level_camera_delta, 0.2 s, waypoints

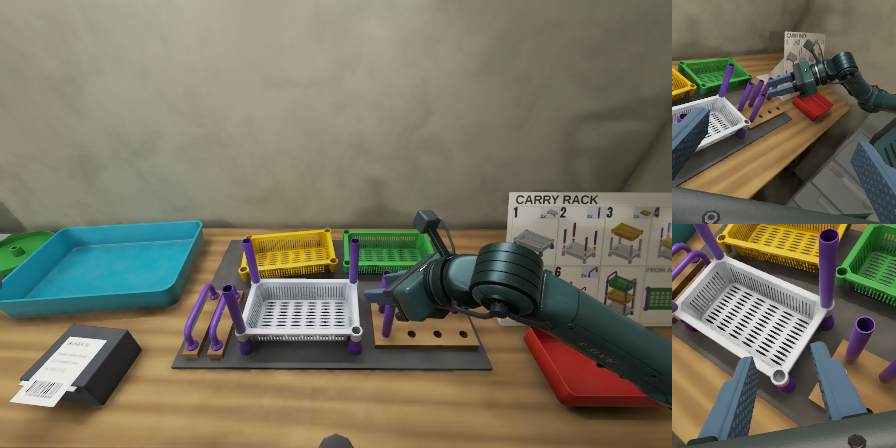R 77 367 321, -49 69 54, 74 0 68, 42. L -273 170 120, 83 25 49, 55 -22 -81, 110. Base. Head 0 36. Camera 1352, 0 59 81, 100 0 0

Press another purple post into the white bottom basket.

R543518501500504499500 L500500500 B500500500 E500500
